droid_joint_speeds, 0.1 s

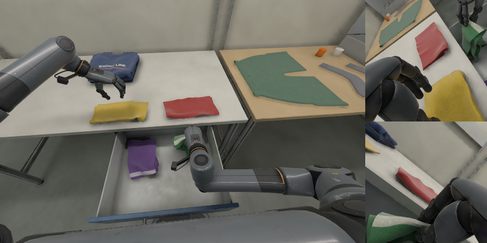R joints 23 48 -78 124 -38 -79 97, 456 -61 825, 50 1 -86, 86 0 50, 5, tips 16 33 124, 24 53 126, 6 54 127, -13 48 120. L joints 57 65 -46 80 113 -75 -58, 626 262 946, 0 -3 -100, -19 98 -3, 42, tips 17 -18 124, 26 -76 125, 6 -76 125, -15 -76 121. Torso joints 617. Base. Head -5 52. Camera 125 -6 1365, 61 -5 -79, -9 -100 0

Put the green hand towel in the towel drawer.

[-0.20, 0.02, -0.14, -0.03, -0.31, -0.01, 0.14, 1.00, 0.000, 0.000, 0.000, 0.000, 0.000, 0.000, 0.000, 0.000, 0.000, 0.000, 0.000, 0.000, 0.00, 0.01, 0.00, 0.02, 0.00, 0.00, 0.01, 0.56, 0.000, 0.000, 0.000, 0.000, 0.000, 0.000, 0.000, 0.000, 0.000, 0.000, 0.000, 0.000, 0.000, 0.000, 0.000, 0.00, 0.00, 0.00]
